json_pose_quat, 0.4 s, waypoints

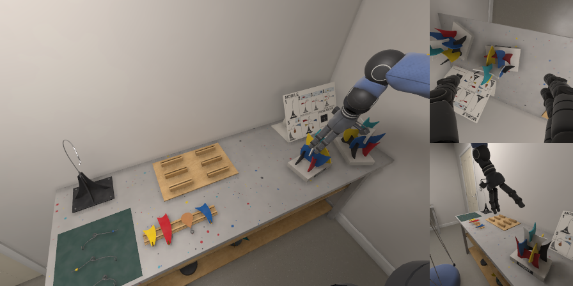R 637 -662 349, 33 -25 -91, -24 91 -33, 152, tips 0 -91 177, 15 90 178, -15 90 178. Base. Head -15 43. Camera 134 -32 919, 70 -18 -69, -26 -97 -1
{"arm": {"position": [0.637, -0.662, 0.349], "rotation": [0.147, -0.147, 0.967, -0.150], "gripper": 0.152, "thumb": [0.000, -0.091, 0.177], "index": [0.015, 0.090, 0.178], "middle": [-0.015, 0.090, 0.178]}, "base": [0.000, 0.000, 0.000], "head": [-0.261, 0.751]}

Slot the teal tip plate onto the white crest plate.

{"arm": {"position": [0.592, -0.629, 0.368], "rotation": [0.193, -0.144, 0.950, -0.198], "thumb": [0.000, -0.093, 0.176]}}
